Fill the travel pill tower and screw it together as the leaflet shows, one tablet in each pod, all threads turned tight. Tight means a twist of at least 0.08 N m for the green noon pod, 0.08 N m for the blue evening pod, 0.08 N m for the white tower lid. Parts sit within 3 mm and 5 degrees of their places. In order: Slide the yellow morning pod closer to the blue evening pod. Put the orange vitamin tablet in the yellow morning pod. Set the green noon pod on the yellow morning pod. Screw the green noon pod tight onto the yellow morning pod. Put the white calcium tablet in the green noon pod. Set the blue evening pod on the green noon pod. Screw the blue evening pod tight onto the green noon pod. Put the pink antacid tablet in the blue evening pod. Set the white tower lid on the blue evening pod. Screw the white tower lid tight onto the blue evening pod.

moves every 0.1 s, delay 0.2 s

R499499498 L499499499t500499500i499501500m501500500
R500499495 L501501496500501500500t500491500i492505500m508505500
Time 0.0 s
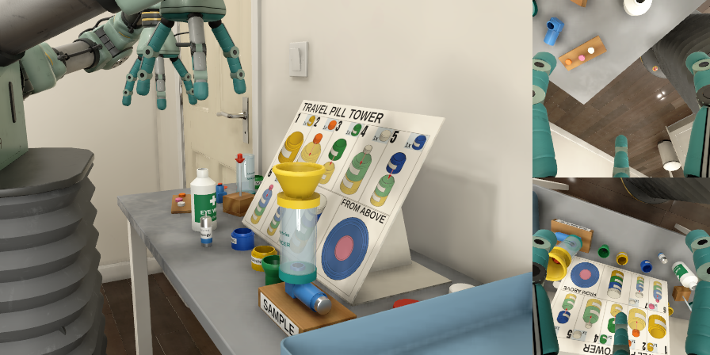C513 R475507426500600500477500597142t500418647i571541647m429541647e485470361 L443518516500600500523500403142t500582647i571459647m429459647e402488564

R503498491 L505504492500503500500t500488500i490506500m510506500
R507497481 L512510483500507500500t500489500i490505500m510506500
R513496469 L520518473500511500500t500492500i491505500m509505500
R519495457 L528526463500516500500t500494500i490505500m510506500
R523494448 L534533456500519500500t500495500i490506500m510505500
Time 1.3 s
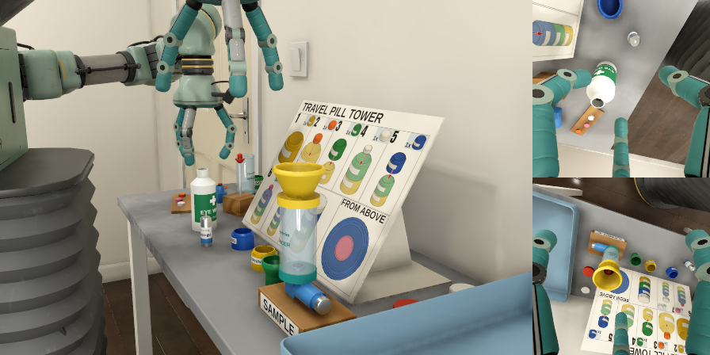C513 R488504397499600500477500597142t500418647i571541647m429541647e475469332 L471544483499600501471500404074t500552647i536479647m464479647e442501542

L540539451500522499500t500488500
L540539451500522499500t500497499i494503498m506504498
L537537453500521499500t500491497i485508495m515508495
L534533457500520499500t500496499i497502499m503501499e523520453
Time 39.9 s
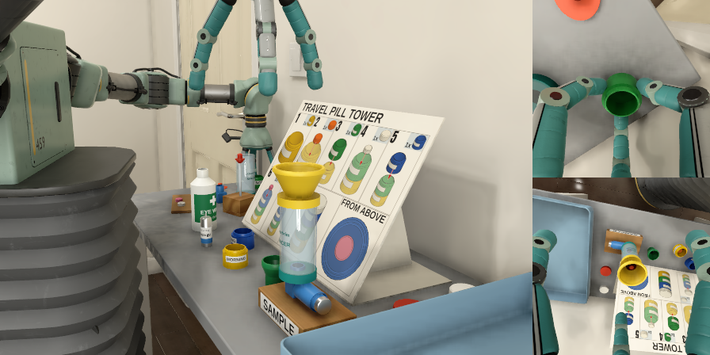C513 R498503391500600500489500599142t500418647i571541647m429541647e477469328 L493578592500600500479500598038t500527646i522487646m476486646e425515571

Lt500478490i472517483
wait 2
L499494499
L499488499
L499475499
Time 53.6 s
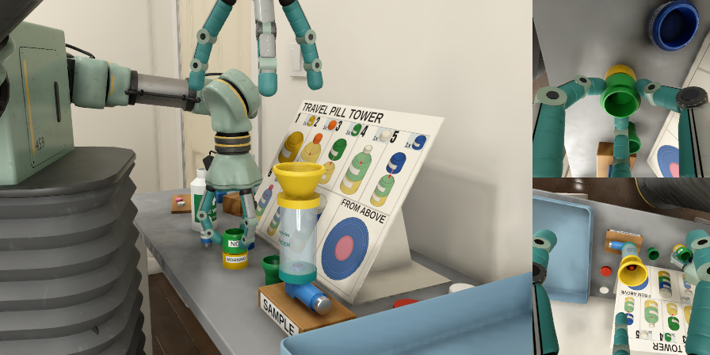C513 R498503390500600500489500599142t500418647i571541647m429541647e477469328 L486572452501600500565499576037t500525646i524486645m477487645e480515522

L498503501500580501500
L498503501500580500500
L498503501500580500500
L498503501500579500500
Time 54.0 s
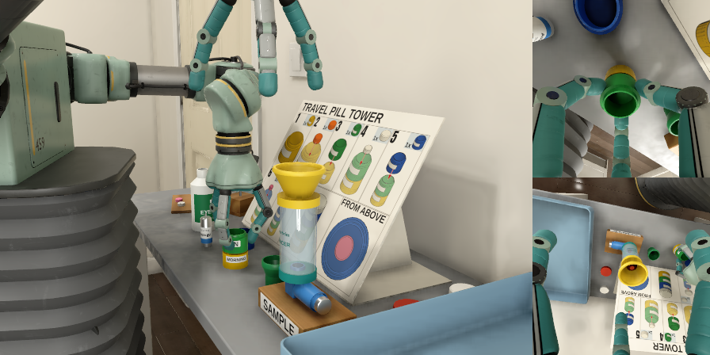C513 R498503390500600500489500599142t500418647i571541647m429541647e477469328 L486572452500600500600500497037t500525646i524486645m477487645e481506522

L498503502500579500500
L498503502500579500500
L498503502500580500500
L498503502501580500500
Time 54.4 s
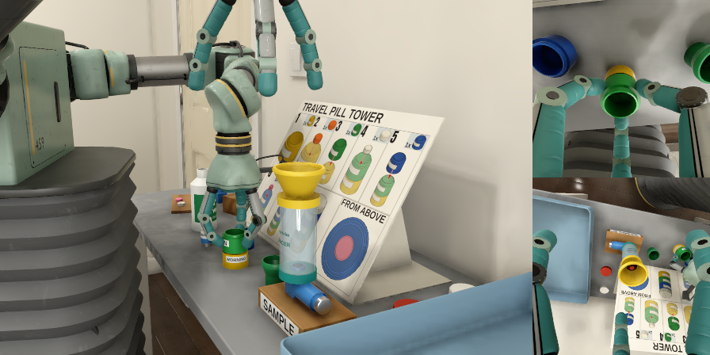C513 R498503390500600500489500599142t500418647i571541647m429541647e477469328 L486572452500600499560499420037t500525646i524486645m476487645e481499521

L498503502501580500500
L499503502501580500500
L499503502500579500500
L499503502500579500500m529514485
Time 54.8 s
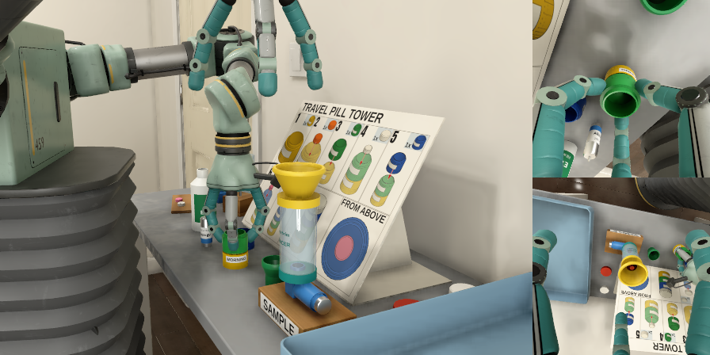C513 R498503390500600500489500599142t500418647i571541647m429541647e477469328 L486572452500600500475500403037t500525646i524486645m476487645e481491519

L499503502500579500500
L499503502500580500500
L499503502500580500500
L499503501500580500500
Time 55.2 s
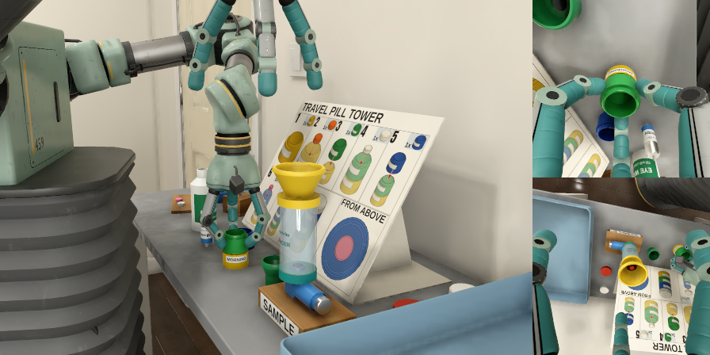C513 R498503390500600500489500599142t500418647i571541647m429541647e477469328 L486572452500600500409500459037t500525646i524486645m477487645e481485516

L499503501500580500500
L499502501500575500500
L500501501500555500500
L499499500t500483493i479512490m522511489
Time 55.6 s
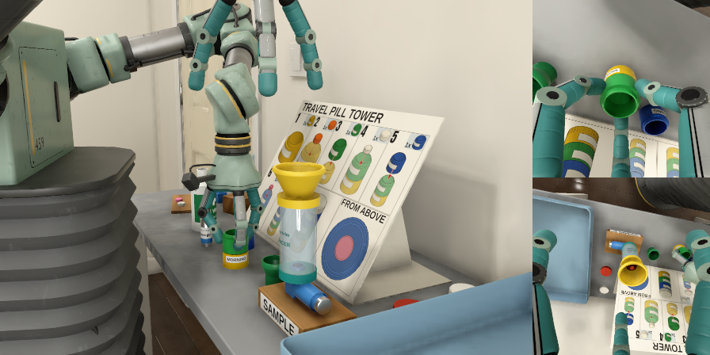C513 R498503390500600500489500599142t500418647i571541647m429541647e477469328 L486572452500600500411500545037t500525646i524486645m477486645e480480514

Lt500494498i492504497m508504497
L499499500500504500500t500501500i500499500m499500500
Lt500502500i501499500m499499500
Lt500503500i502499500m498499500
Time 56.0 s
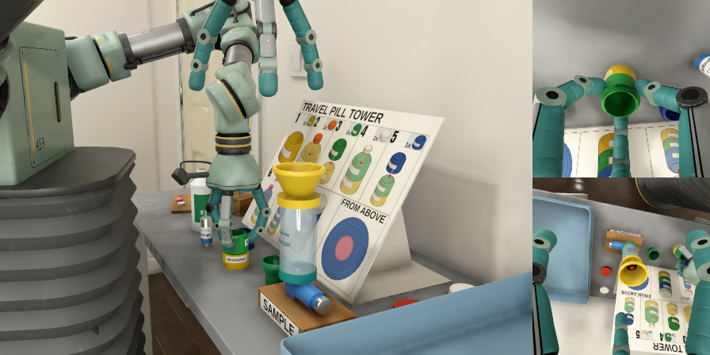C513 R498504390500600500489500599142t500418647i571541647m429541647e477469328 L486572452500600500426500567039t500526646i525486645m476486646e480478513

Lt500504500i503499500m497498500
Lt500506500i505497500m496497500
Li504498501
Li502499501m498499501
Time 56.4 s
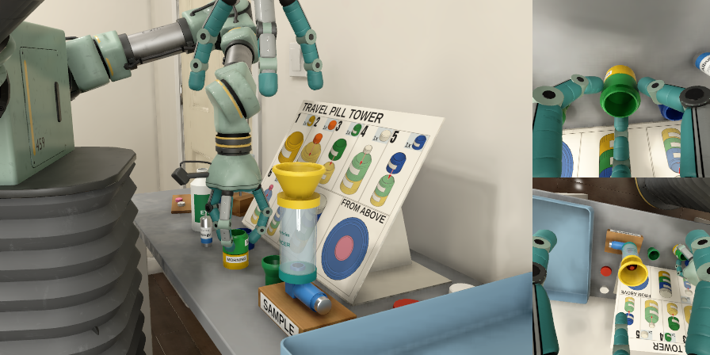C513 R498503390500600500489500599142t500418647i571541647m429541647e477469328 L486572452500600500426500567048t500531646i528484646m472484646e480478513

hold
L499499501500496500500
L499498501500477500500t500501501
L499498501500454500500
L499497501500436500500
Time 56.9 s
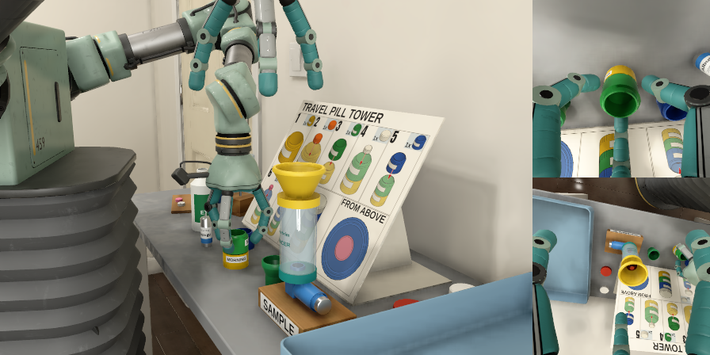C513 R498503390500600500489500599142t500418647i571541647m429541647e477469328 L486572452500600500424499565053t500534646i530483646m470483647e480479513

L499497501500428500500
L499497501500426500500
L499497501500426500500
L498498500500426500500
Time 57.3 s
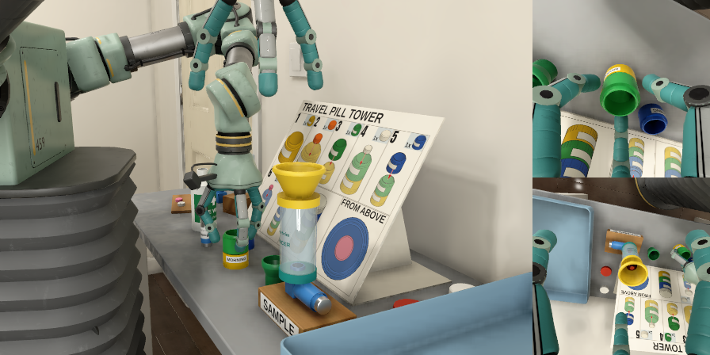C513 R498503390500600500489500599142t500418647i571541647m429541647e477469328 L486571452499600500400499502053t500535647i530483646m470483647e480482515

L498498500500426500500
L498499501500425500500
L499499501500425500500
L499499501500425500500
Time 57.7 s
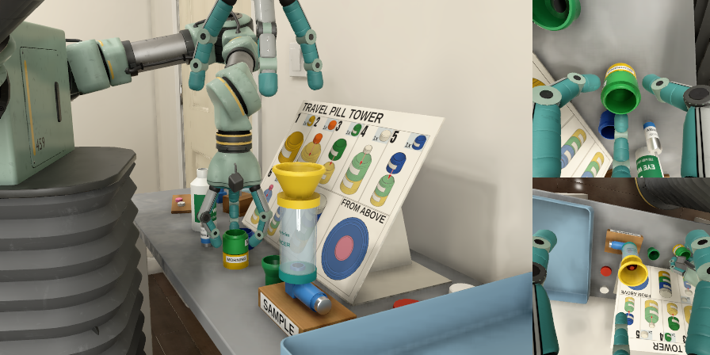C513 R498503390500600500489500599142t500418647i571541647m429541647e477469328 L486571452499600500440499420053t500535647i530483646m470483647e481487518

L499499500500426500500
L499499500500426500500
L499499501500426500500
L499499501501426500500
